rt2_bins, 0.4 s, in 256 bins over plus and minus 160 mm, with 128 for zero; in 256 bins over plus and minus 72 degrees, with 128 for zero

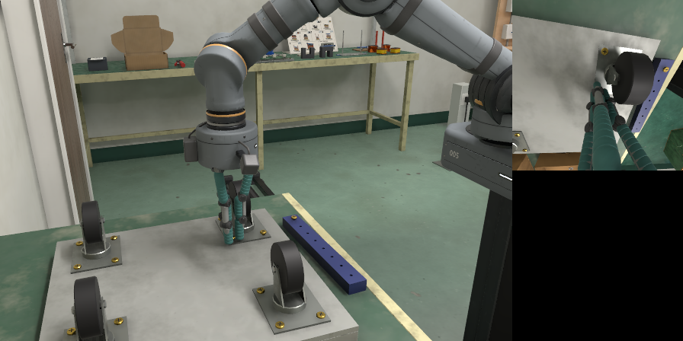R 601 -39 827, 0 0 -100, -63 -78 0, 11. Base. Camera 754 651 1215, -26 -90 -36, -96 29 -2

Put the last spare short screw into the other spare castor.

0 128 128 128 128 128 128 204 128 128 128
